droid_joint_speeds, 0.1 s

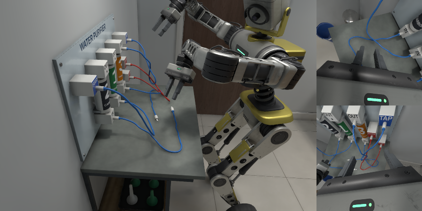R joints 115 60 -77 118 -92 85 47, 454 -203 346, 65 16 -75, 24 -97 0, 82. L joints 105 20 -100 114 -107 112 136, 432 124 177, 45 50 -74, 74 -68 0, 30. Torso joints 351. Base. Camera 556 849 616, -9 -83 -55, -100 10 1

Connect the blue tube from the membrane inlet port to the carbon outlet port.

[0.00, 0.01, 0.00, 0.01, 0.00, -0.01, 0.00, 0.25, 0.09, -0.73, -0.53, -0.72, 0.68, -0.49, 0.74, 0.73, 0.003, 0.000, 0.000, 0.00]
